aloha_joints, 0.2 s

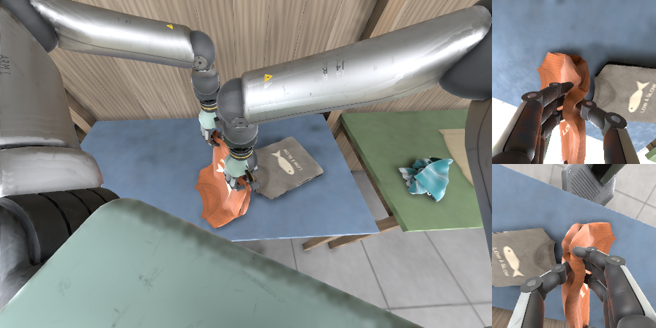R joints 117 -12 -105 102 -64 21 67, 360 140 1070, 0 0 -100, -75 66 0, 7, tips 0 -9 142, 23 7 144, 0 16 146, -23 10 146. L joints 125 49 -130 113 -70 15 -72, 491 299 1071, 0 1 -100, 75 -66 0, 6, tips 0 8 142, 23 -9 145, 0 -16 147, -23 -9 145. Torso joints 826. Base. Head 22 55. Camera 122 30 1541, 53 21 -82, 37 -93 0
[2.180, 0.848, -2.269, 1.969, -1.226, 0.268, -1.257, 0.05, 0.000, 0.008, 0.142, 0.023, -0.009, 0.145, 0.000, -0.016, 0.147, -0.023, -0.009, 0.145, 2.034, -0.207, -1.840, 1.787, -1.111, 0.359, 1.171, 0.05, 0.000, -0.009, 0.142, 0.023, 0.007, 0.144, 0.000, 0.016, 0.146, -0.023, 0.010, 0.146, 0.826, 0.000, 0.000, 0.000, 0.383, 0.961]

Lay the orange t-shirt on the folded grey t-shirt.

[2.177, 0.844, -2.268, 1.965, -1.225, 0.270, -1.256, 0.00, 0.000, -0.011, 0.132, 0.023, 0.001, 0.141, 0.000, 0.000, 0.141, -0.023, -0.001, 0.142, 2.034, -0.204, -1.841, 1.787, -1.110, 0.359, 1.168, 0.00, 0.000, 0.011, 0.131, 0.023, 0.001, 0.141, 0.000, 0.000, 0.140, -0.023, 0.000, 0.141, 0.826, 0.002, -0.002, 0.000, 0.383, 0.961]
